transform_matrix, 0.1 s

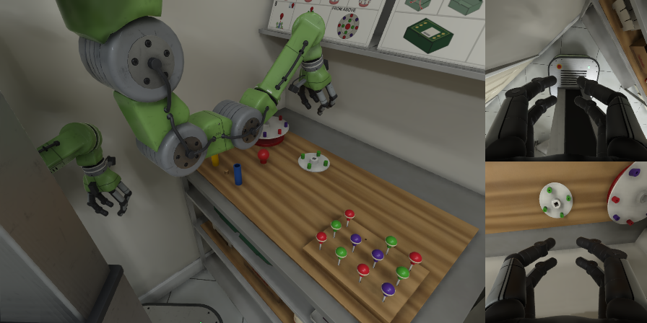R 496 -567 226, 25 -25 -93, 79 61 6, 31, tips 18 -24 147, 18 24 147, -18 24 146, -18 -24 146. L 241 69 25, 0 0 -100, 0 -100 0, 29, tips 18 23 147, 18 -22 146, -18 -22 146, -18 22 146. Base. Camera -320 -386 619, 80 7 -60, 5 -100 -6
right matrix: -0.554 0.793 0.255 0.496 0.755 0.607 -0.247 -0.567 -0.350 0.055 -0.935 0.226; gripper: 0.031; thumb: 0.018 -0.024 0.147; index: 0.018 0.024 0.147; middle: -0.018 0.024 0.146; ring: -0.018 -0.024 0.146
left matrix: 1.000 -0.001 -0.001 0.241 -0.001 -1.000 0.002 0.069 -0.001 -0.002 -1.000 0.025; gripper: 0.029; thumb: 0.018 0.023 0.147; index: 0.018 -0.022 0.146; middle: -0.018 -0.022 0.146; ring: -0.018 0.022 0.146
base: 0.000 0.000 0.000

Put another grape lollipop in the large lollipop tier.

right matrix: -0.520 0.824 0.223 0.444 0.781 0.565 -0.266 -0.586 -0.345 0.036 -0.938 0.212; gripper: 0.032; middle: -0.018 0.023 0.146; ring: -0.018 -0.023 0.146
left matrix: 1.000 -0.001 0.000 0.241 -0.001 -1.000 0.002 0.069 0.000 -0.002 -1.000 0.025; index: 0.018 -0.023 0.147; middle: -0.018 -0.023 0.147; ring: -0.018 0.023 0.147
